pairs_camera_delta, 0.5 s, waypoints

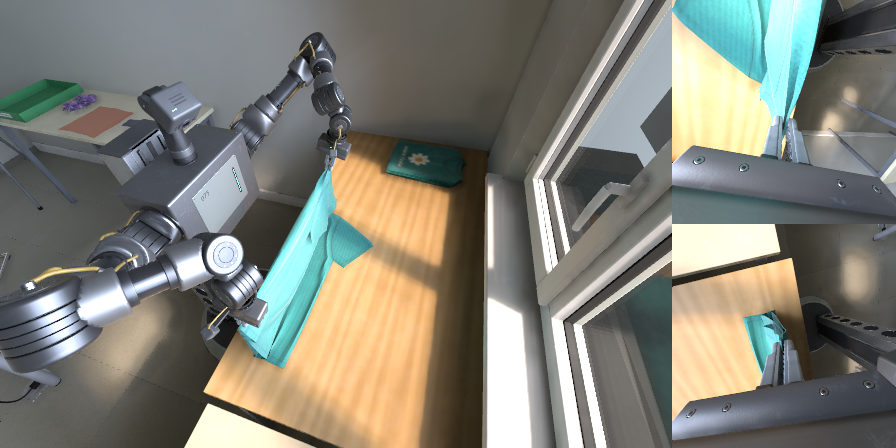R -229 239 749, -19 59 78, -93 -37 6, 4. L -28 -216 1143, -21 59 78, -92 -39 5, 7. Base. Camera 963, -3 -66 -75

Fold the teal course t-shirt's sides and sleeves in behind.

R: position x=-13 y=+2 z=+8 rotation rx=+1.1 ry=-2.5 rz=+2.9 grip=-1 | L: position x=+14 y=+17 z=+12 rotation rx=+1.1 ry=-2.8 rz=+3.1 grip=-2
